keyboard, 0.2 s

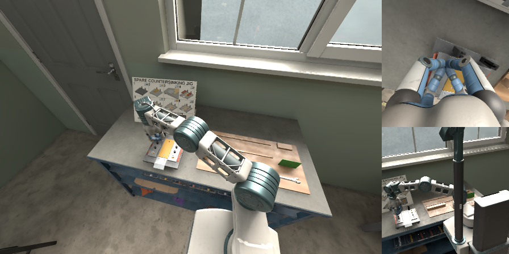R -190 663 517, 7 99 10, 79 1 -61, 5, tips 0 -12 157, 12 0 157, 0 12 157, -12 0 157. Base. Camera 728, 0 74 67, 100 0 0

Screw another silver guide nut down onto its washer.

> r2 k1 q16 l1 x5 thumb 0 -1 0 index 2 0 2 middle 0 1 1
